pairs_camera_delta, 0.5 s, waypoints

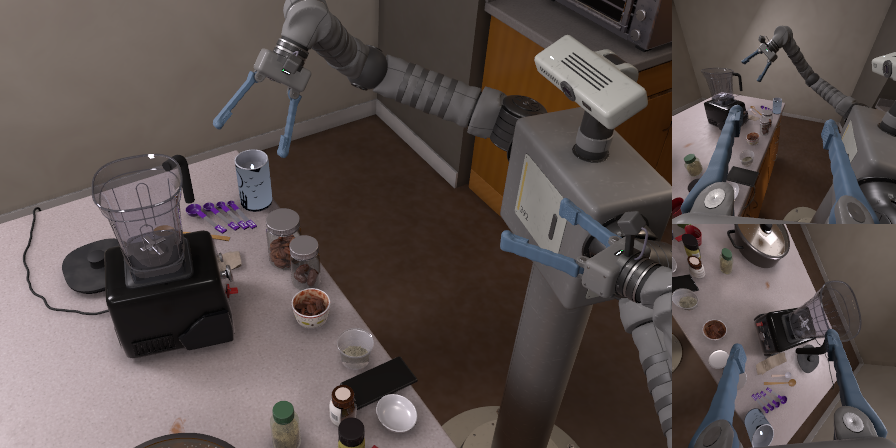R -162 -167 1382, -44 89 14, -84 -34 -43, 124. L 315 2 1120, -61 -42 67, 79 -37 49, 124. Camera 1221, -2 -75 -67

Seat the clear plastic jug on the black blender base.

done
